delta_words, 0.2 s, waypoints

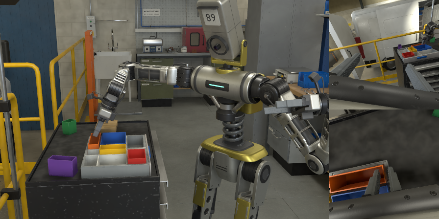R -290 517 1503, -42 91 -5, -10 1 100, 20. L 332 300 1103, -100 7 -5, -2 41 91, 110. Base. Camera 586, 0 27 96, 100 0 0

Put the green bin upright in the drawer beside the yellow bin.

R left 2 up 17 away 2 cw 1 L right 0 B500500500
